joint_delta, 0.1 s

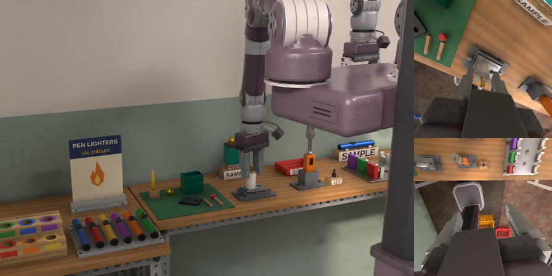R joints 15 8 23 134 0 15 -15, 294 -252 1126, 0 0 -100, 0 -100 0, 94. L joints -26 68 24 70 1 18 33, 444 4 876, 0 -1 -100, 14 -99 1, 40. Torso joints 903. Base. Camera -730 900 1408, 81 -51 -28, -54 -84 0

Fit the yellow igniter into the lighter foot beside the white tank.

R500500500500500500501500 L509423508556499514496500
